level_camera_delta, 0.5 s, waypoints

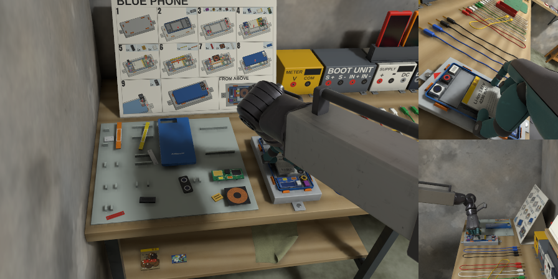R 201 557 586, -9 97 22, 99 7 13, 23, tips 16 18 107, 17 81 107, 7 32 70, -8 29 64, -17 31 56. Base. Camera 588, 4 65 76, 100 -6 0

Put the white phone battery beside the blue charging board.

R500500500500500500504t499496501i499502503m500501503r500500501l501500501 B500500500
